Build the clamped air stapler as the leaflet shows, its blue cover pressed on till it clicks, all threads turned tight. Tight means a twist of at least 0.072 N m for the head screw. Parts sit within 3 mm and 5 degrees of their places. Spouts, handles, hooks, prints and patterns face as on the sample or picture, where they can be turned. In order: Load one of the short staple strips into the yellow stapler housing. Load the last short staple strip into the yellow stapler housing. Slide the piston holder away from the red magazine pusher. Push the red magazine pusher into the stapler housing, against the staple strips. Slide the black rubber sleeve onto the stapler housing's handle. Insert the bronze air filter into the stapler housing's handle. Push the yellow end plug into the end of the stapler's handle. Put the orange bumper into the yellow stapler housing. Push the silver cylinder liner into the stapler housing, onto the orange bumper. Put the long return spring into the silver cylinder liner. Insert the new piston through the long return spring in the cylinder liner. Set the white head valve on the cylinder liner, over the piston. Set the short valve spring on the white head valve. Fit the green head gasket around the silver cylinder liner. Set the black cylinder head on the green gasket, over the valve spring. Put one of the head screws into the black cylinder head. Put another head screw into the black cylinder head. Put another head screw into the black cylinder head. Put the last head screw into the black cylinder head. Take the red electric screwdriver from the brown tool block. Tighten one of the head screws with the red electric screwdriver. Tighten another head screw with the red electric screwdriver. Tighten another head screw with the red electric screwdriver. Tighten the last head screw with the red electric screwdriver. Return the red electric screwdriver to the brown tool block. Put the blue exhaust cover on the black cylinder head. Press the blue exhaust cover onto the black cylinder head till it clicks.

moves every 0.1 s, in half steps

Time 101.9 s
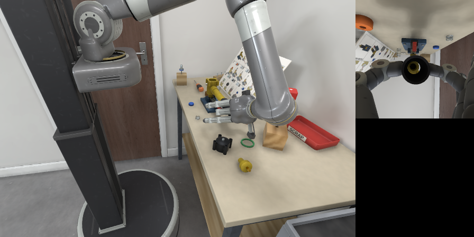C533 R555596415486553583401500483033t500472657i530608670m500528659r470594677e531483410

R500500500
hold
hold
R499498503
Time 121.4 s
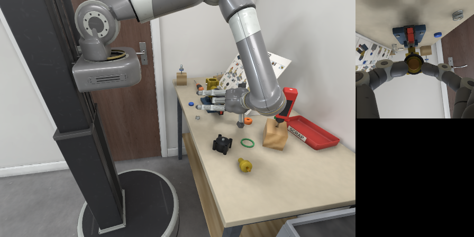C533 R552595432478548585403483484021t500477658i530623659m500521661r470623659e532487427

hold
R501498493i500502498r500502498
R504494479i500503497
R506492467i500503497
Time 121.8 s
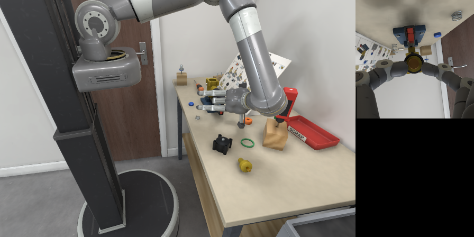C533 R552594430478548585403483484021t500477658i530621660m500521661r470621660e532487426

R508490460i500505496
R510486451t500492500m500508499
R512484437496500500500t500486501i500505496m500514499
R512484428488498496500i500504497
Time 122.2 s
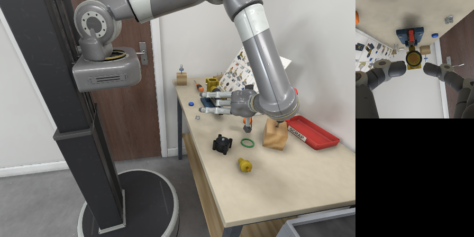C533 R555591419478549585403483484033t500471658i530623658m500527660r470623659e532486418

R510490427476496494500i500502498
R509496430467494494500
R507500431463494493500t500498499
R505504427463494493500
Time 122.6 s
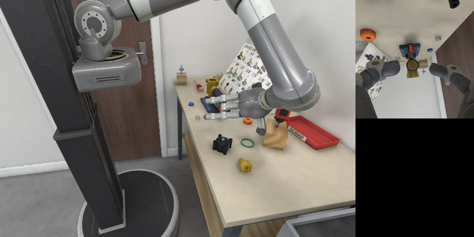C533 R557590403478567571402484484048t500463658i530623659m500535660r470623659e531483420

R503506428465494493500e498506538
R503510426463494493500
R503512426463492493500
R502514424463492493500
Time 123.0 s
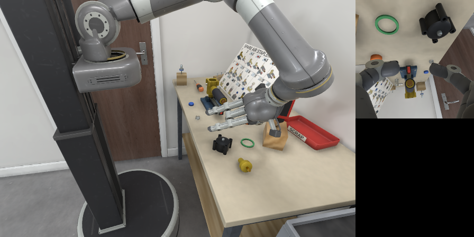C533 R557593386479584550402485483049t500463657i530623659m500535660r470623659e531485426

R502516424463492493500
R502518424462492496500
R500520425462494496500
R501518426464494495500
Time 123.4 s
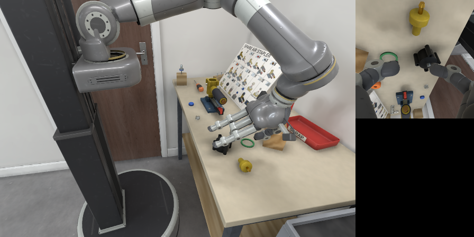C533 R558597368480595524403484482049t500463657i530623659m500535660r470623659e532491432

R500516435468494496500
R499514449474494495500e502538527
R500510463481496497500e501532523
R501506480487498499500e501520513
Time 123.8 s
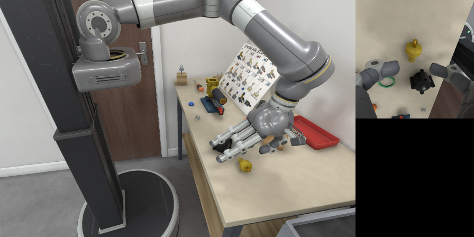C533 R558599357482598507403484481049t500463657i530623659m500535660r470623659e532498437

R499504492
hold
hold
hold
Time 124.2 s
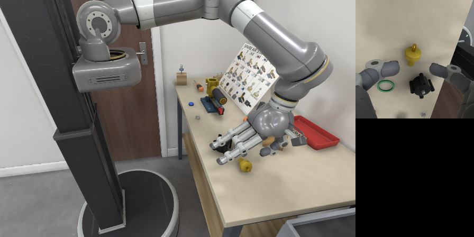C533 R558600355482598503403483482049t500463657i530623659m500535660r470623659e532499438

R498518501500506500500
R494538500500512500500
R491550499500514500500
R492550501500514500500
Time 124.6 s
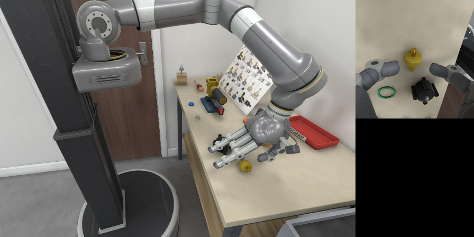C533 R557607355482598504402483489049t500463657i530623659m500535660r470623659e533504437

R492542501500510500500
R496532500
R497526499
R498520501
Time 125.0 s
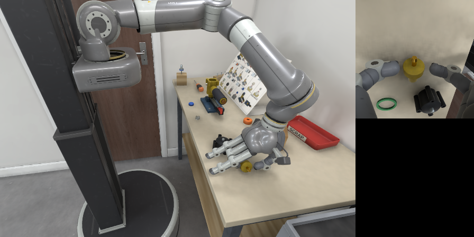C533 R556615355482598505402483493049t500463657i530623659m500535660r470623659e533509436

R498512501
hold
hold
R500498500500502500500
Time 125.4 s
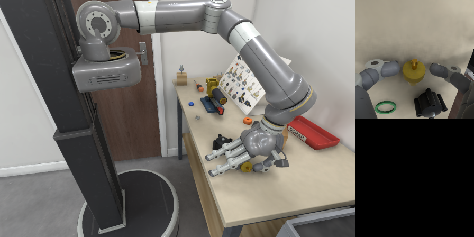C533 R556616355483598505402483493049t500463657i530623659m500535660r470623659e533510436

hold
hold
Rt500504500i500502498m500495500r500502498
Rt500505500
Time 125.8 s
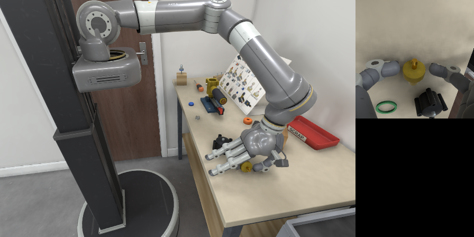C533 R556616355483598505402483494048t500463657i530623659m500534660r470623659e534510436

hold
Rt500504500m500495500
Rt500506500m500495500
hold
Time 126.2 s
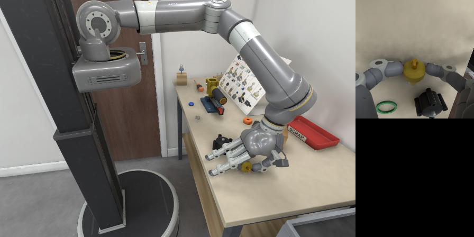C533 R556616355483598505402483494035t500469658i530622659m500528660r470622659e534510436

Rt500499500m500500501
Rt500508497i500501499m500484493r500501499
Rt500518491i500497502m500469482r500497502
Rt500526485i500494505m500461472r500494505
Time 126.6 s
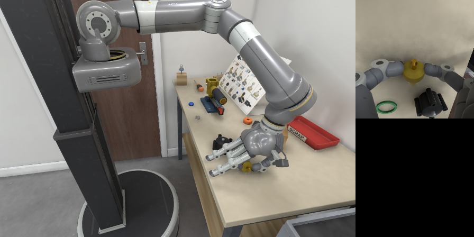C533 R556616355483598505402483494031t500470658i530620661m500525659r470620661e534510436

Ri500492506m500463474r500492506
Rt500527485i500494504m500462475r500494504
Ri500496503r500496503
Ri500499500r500499500
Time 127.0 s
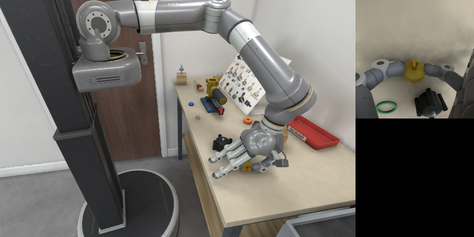C533 R556616355483598505402483494030t500471657i530607671m500525658r470607671e533510436

Ri500501499r500501499
R500498500
R500490500i500495503r500495503
R500478500
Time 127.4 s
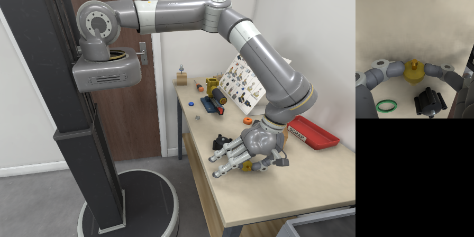C533 R556615355483598505402483494030t500471657i530606671m500525658r470606671e533509436

R500464500
R500452504502500499500e496472510
R499442520505498496500
R500436537509498494500
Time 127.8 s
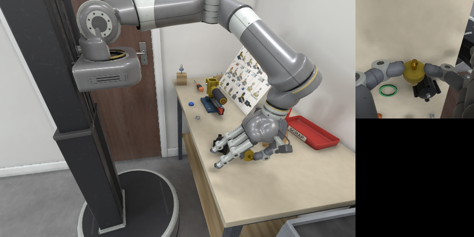C533 R556606357484599506401485493030t500471657i530603673m500525658r470603673e532502438

R500438560512496493500
R500450580516496491500
R498462593516496491500
R499470595515496494500
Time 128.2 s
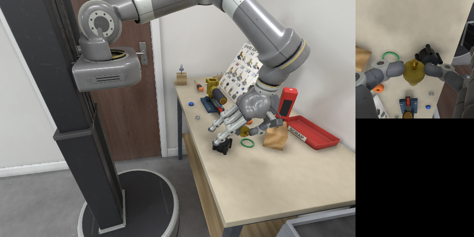C533 R556593376491598517401493489030t500471657i530603673m500525658r470603673e527488447

R500476597515498494500e469466547
R500482597514498492500e465466548
R498490598514496492500e465468546
R496494598514496492500
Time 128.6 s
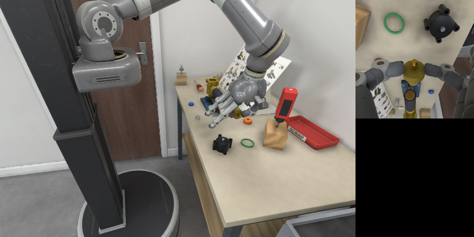C533 R555590398497596526401500486030t500471657i530603673m500525658r470603673e519480458

R498504598514498492500
R497512594514498492500
R495520579510498494500
R495526562509498494500
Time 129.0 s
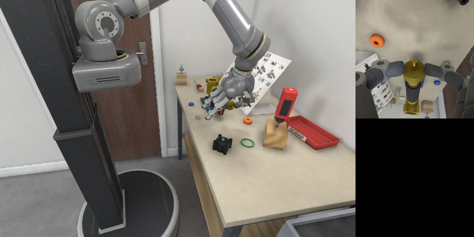C533 R555593417501594534401507485030t500471657i530603673m500525658r470603673e512477466

R495526543
R497522525
R498512512
hold
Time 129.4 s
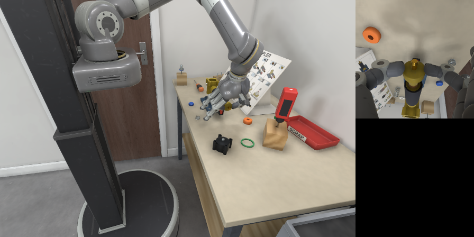C533 R554597422502593536402508485030t500472657i530603673m500525658r470603673e511479470

Ri500498501m500462476r500498501
hold
R500500500
R499500503
R497500503503500501500
R498500505
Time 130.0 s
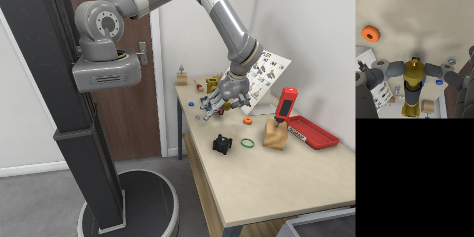C533 R554597423502593537401508485030t500472657i530601674m500525658r470601674e511479469

R499500507
R498498512
R498498512e494504511
R500500511
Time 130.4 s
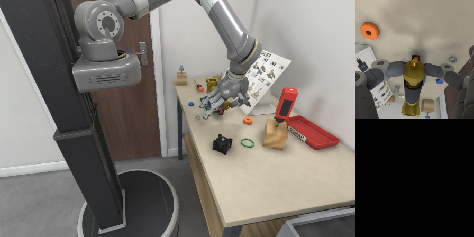C533 R553597425502593537401508485030t500472657i530601674m500525658r470601674e510479471

R499500509
R499500509
R499500507
hold
hold
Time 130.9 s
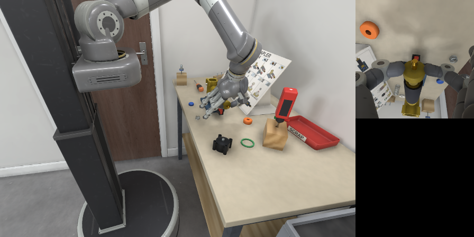C533 R553597425502593537401508485030t500472657i530601674m500525658r470601674e510479471

R497500514
R497500520
R497500525
R495502530
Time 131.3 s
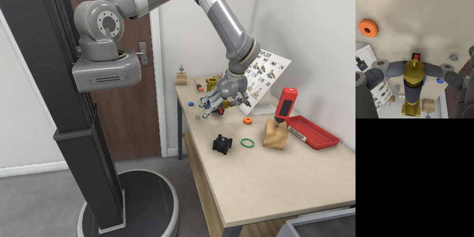C533 R553597427502593537401508485030t500472657i530601674m500525658r470601674e509479473

R496502534
R494502535
R494502535
R496502532
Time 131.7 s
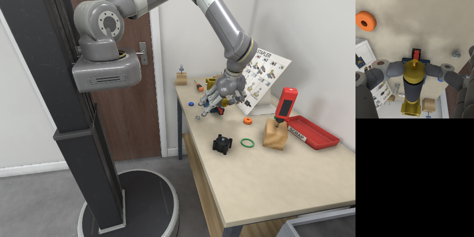C533 R552597431502593537401508485030t500472657i530601674m500525658r470601674e506479475

hold
hold
R498502516
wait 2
R497502520
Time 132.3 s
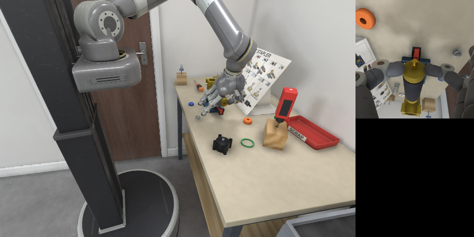C533 R552597432502593537401508485030t500472657i530601674m500525658r470601674e506479476

R497502525
R495502526
R497502525i500499500m500461475r500499500
hold
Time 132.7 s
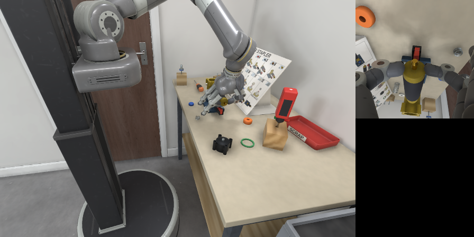C533 R552597433502593537401508485030t500472657i530601674m500525658r470601674e505479477

Ri500498501r500498501
Ri500497501r500497501
hold
hold
R498500512i500497501r500497501
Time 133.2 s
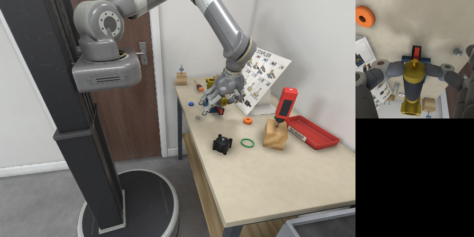C533 R552597433502593537401508485030t500472657i530597675m500525658r470597675e505479477

R499500503t500520490i500498501m500469482r500498501
R500500500t500507497i500500501m500487496r500500501
Rt500499500i500502499m500499501r500502499
Rt500498499i500501499m500501500r500501499
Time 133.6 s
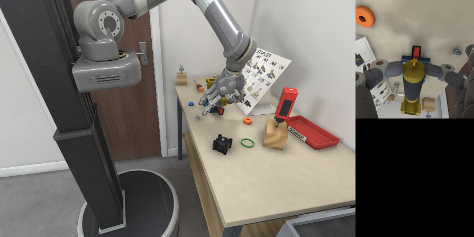C533 R552597432501593537401508485033t500470657i530596676m500526659r470596676e505479476

Rt500497500m500502500
R501502502t500497500m500503500
Rt500493501i500513493m500507500r500513493
Rt500494502i500517490m500508501r500517490
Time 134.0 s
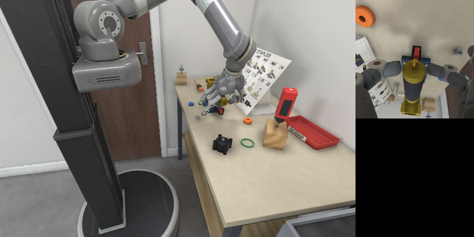C533 R552597433502593537401508485043t500465657i530603672m500531659r470603672e505479476

Rt500497501i500516490m500505501r500516490
Rt500499500i500514490r500514490
Ri500510492r500511492
Ri500508494r500508494
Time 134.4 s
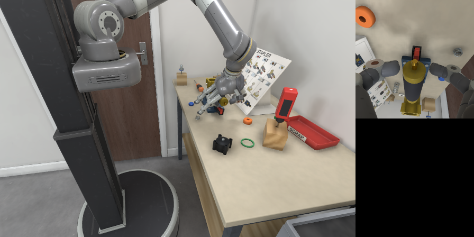C533 R552597433502593537401508485048t500463658i530619661m500535660r470620661e505479476

Ri500505496r500506495
hold
Ri500502498
R500498500
R500492489i500502499
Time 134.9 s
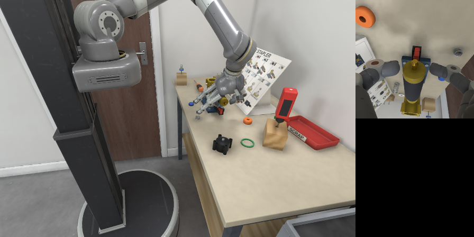C533 R552597432502593537401508485048t500463658i530624657m500535660r470624657e505479476

R502484478
R503480471
R504476466t500500501e512490480
R506470457500498500500t500505499i500498502m500491497r500498502
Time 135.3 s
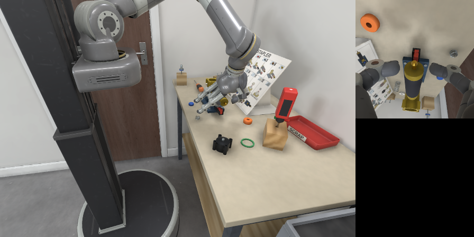C533 R553593427502593537401508485048t500463658i530625657m500535660r470624657e507476472

R510468451496496500500t500502500i500499500m500498500r500501500
R523482467488490498500t500508497i500498502m500487495r500497503
R536500492479482496500t500500501i500501499m500503501r500501499
R550514512474478495500t500499500i500504496
